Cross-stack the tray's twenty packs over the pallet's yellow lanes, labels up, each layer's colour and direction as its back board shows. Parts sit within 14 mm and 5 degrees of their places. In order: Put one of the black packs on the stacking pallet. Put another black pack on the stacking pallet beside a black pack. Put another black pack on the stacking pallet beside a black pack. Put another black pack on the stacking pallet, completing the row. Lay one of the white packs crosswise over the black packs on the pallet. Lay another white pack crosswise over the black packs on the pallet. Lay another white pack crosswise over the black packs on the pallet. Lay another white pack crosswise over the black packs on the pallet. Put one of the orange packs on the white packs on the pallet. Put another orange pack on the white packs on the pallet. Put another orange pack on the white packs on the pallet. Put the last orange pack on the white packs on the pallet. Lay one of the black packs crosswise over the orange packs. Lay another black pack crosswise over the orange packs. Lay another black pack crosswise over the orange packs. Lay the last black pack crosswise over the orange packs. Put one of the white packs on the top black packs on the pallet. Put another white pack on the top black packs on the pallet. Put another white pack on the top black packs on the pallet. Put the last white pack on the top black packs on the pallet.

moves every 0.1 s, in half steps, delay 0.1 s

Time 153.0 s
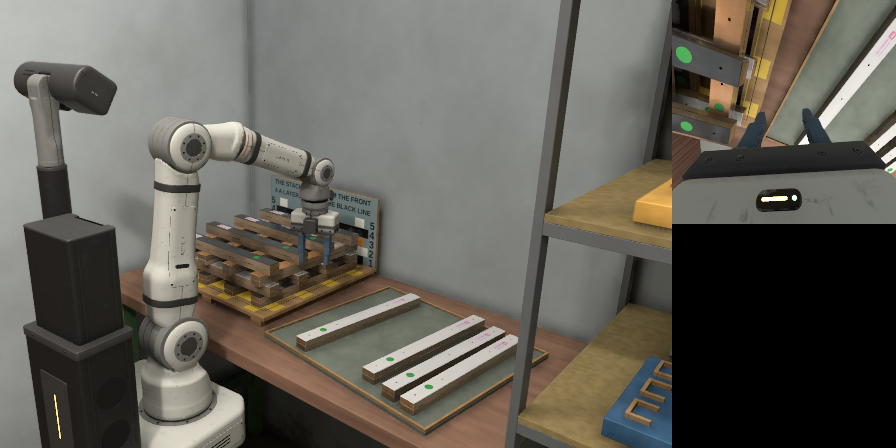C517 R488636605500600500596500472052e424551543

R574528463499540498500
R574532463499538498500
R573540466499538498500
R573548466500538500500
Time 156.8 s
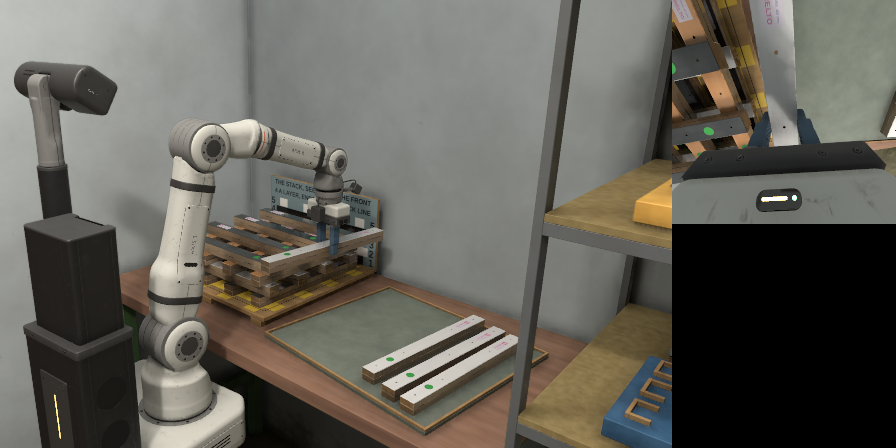C517 R494631616500600499568499427034e431553551

R422478582501496502500
R421482585
R421486585501496502500
R420488583
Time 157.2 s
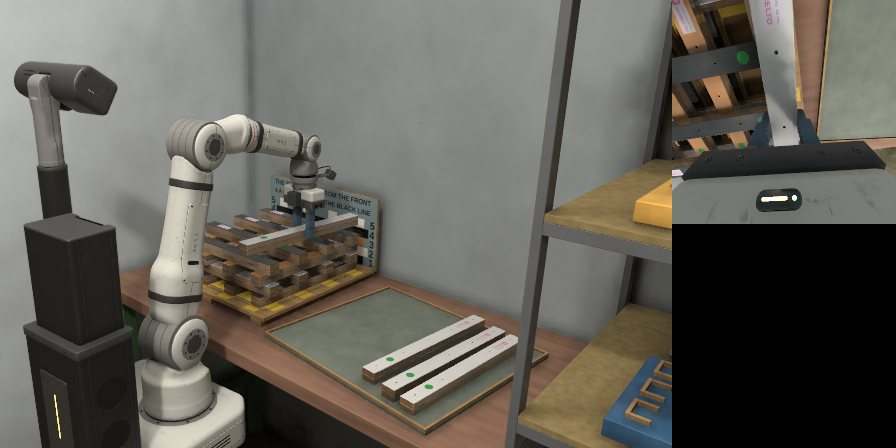C517 R478627633500600499569500428034e429554555

R420490583500496500500
R419494586500496500500
R420496588
R419498586501496502500
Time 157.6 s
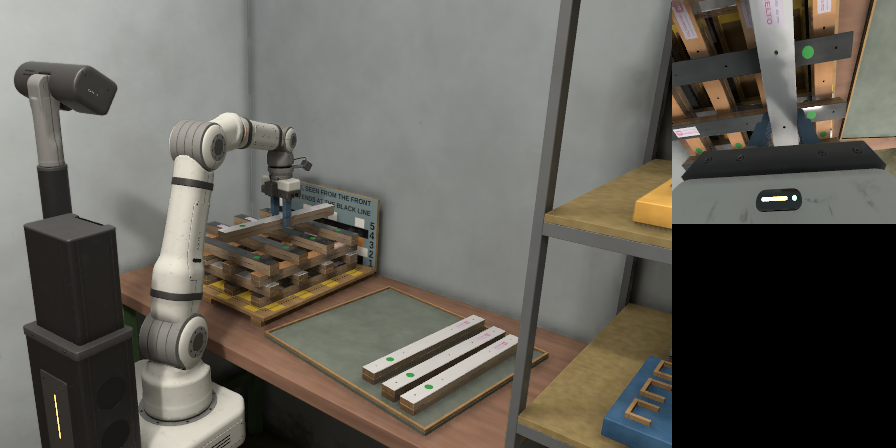C517 R462625651500600499571499430034e428555563

R421500585501496502500
R421504585502496499500
R421506585502496499500
R418508584
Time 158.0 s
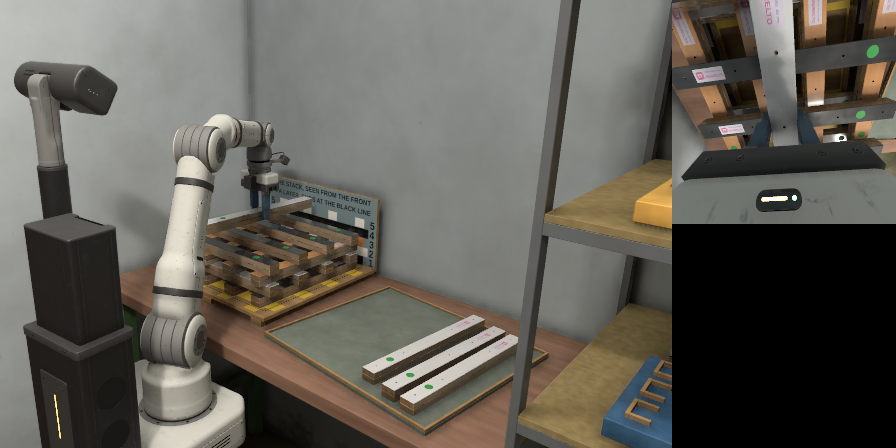C517 R446626668501600500573499431034e426560576

R420512583501496502500
R423516581501496502500
R431520574
R444524558500498500500
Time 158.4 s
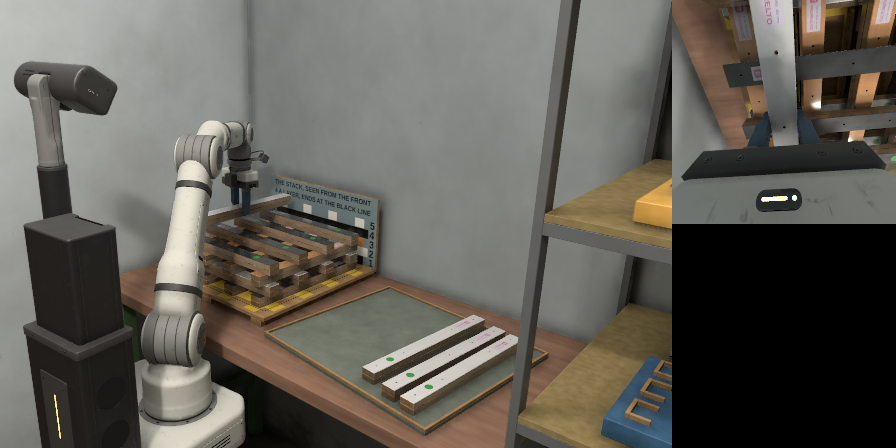C517 R430628685500600500575500433034e422567590

R462524538500498500500
R481516519
hold
hold
